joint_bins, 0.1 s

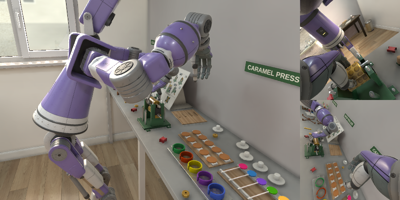R joints 86 84 -35 106 107 -84 -15, 419 -351 389, 0 0 -100, 76 65 0, 38, tips 15 20 124, 21 73 125, 4 73 126, -13 74 122. L joints 102 21 -95 83 115 -98 -120, 400 56 139, 0 -2 -100, 100 -3 0, 36, tips 15 -21 124, 21 -72 125, 4 -72 126, -12 -72 121. Torso joints 470. Base. Camera -46 -1039 592, 34 87 -35, 93 -36 1

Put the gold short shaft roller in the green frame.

128 128 128 128 128 128 128 102 128 128 128 128 128 128 128 128 128 128 128 128 127 128 128 128 127 129 128 56 128 128 128 128 128 128 128 128 128 128 128 128 128 128 128 128
